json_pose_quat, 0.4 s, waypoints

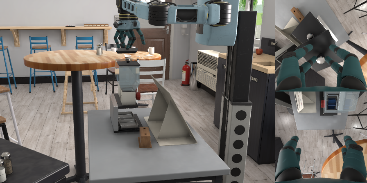R 474 -227 446, 0 0 -100, 98 18 0, 112, tips 19 -66 131, 19 66 132, -19 66 131, -19 -66 131. L 509 14 451, -2 -2 -100, 85 -53 -1, 41, tips 18 29 131, 19 -29 131, -19 -18 131, -19 18 131. Base. Camera 425 1644 633, 1 -97 -26, -100 -1 1
{"right": {"position": [0.474, -0.227, 0.446], "rotation": [0.001, 0.641, 0.767, 0.000], "gripper": 0.112, "thumb": [0.019, -0.066, 0.131], "index": [0.019, 0.066, 0.132], "middle": [-0.019, 0.066, 0.131], "ring": [-0.019, -0.066, 0.131]}, "left": {"position": [0.509, 0.014, 0.451], "rotation": [0.003, 0.874, 0.485, -0.011], "gripper": 0.041, "thumb": [0.018, 0.029, 0.131], "index": [0.019, -0.029, 0.131], "middle": [-0.019, -0.018, 0.131], "ring": [-0.019, 0.018, 0.131]}, "base": [0.000, 0.000, 0.000]}

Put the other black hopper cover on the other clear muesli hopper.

{"right": {"rotation": [0.005, 0.641, 0.767, -0.006], "thumb": [0.019, -0.065, 0.131], "index": [0.019, 0.065, 0.132]}, "left": {"position": [0.524, -0.054, 0.419], "rotation": [0.000, 0.818, 0.576, 0.002], "middle": [-0.019, -0.001, 0.124], "ring": [-0.019, 0.001, 0.125]}, "base": [0.000, 0.000, -0.001]}
